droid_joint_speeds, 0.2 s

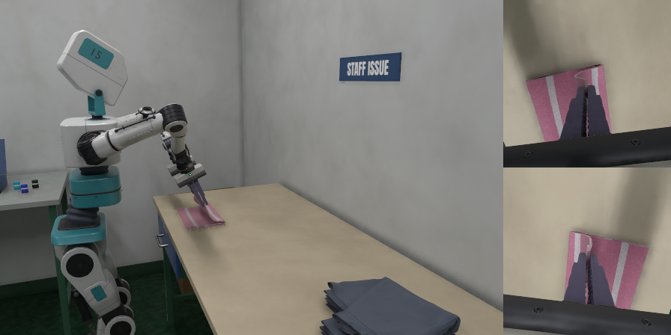R joints 114 21 -127 115 73 -57 10, 477 -95 905, 39 -1 -92, -92 2 -40, 5. L joints 104 35 -117 117 67 -65 -2, 482 131 905, 39 -1 -92, 92 -3 39, 4. Torso joints 373. Base. Camera 86 -1814 1441, 33 92 -21, 94 -34 -2

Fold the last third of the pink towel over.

[-0.09, -0.09, -0.12, 0.40, -0.81, -0.20, 0.83, 0.96, -0.13, 0.00, -0.15, 0.38, -0.76, -0.12, 0.62, 0.97, 0.000, 0.000, 0.000, 0.00]
